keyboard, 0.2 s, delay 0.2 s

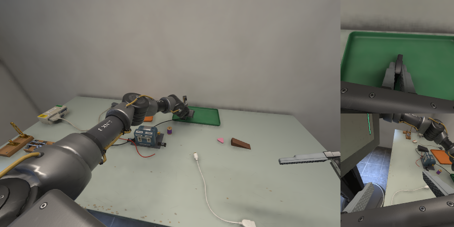R 255 279 111, -87 46 19, 2 -36 93, 110. L 127 555 740, 32 66 68, 90 0 -43, 12. Base. Camera 576, 0 60 80, 100 0 0

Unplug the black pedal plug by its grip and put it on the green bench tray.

L> w1 z24
